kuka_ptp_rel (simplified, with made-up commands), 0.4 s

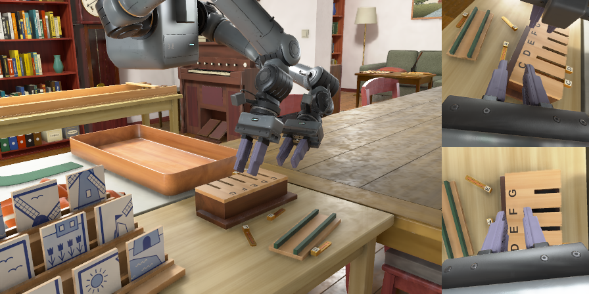R joints 112 27 -145 101 -74 9 81, 441 -368 103, -15 -48 -87, -95 30 0, 27. L joints 61 -7 -72 46 -51 17 -150, 506 -254 96, -15 -85 -50, -98 18 0, 27. Torso joints 388. Base. Camera 751 -1205 398, -39 88 -26, 92 40 -2

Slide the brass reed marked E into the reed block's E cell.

R: PTP_REL {A1 1.45, A2 5.53, A3 0.33, A4 4.97, A5 3.56, A6 -16.32, A7 -24.76}
L: PTP_REL {A1 0.03, A2 0.07, A3 0.05, A4 0.12, A5 -0.06, A6 -0.04, A7 0.05}
